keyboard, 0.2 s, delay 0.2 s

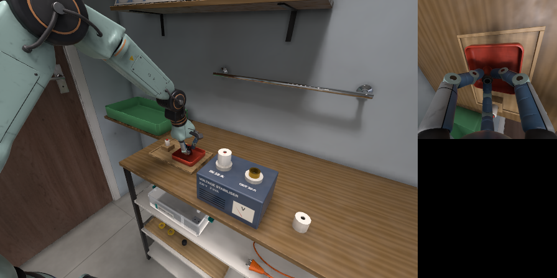R -75 431 668, 18 94 28, -90 27 -33, 16, tips 0 -16 146, 14 8 146, -15 8 146. Base. Camera 486, 1 50 87, 100 -2 0

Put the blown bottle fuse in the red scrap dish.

> z13 thumb 0 -6 0 index 5 3 0 middle -5 2 0
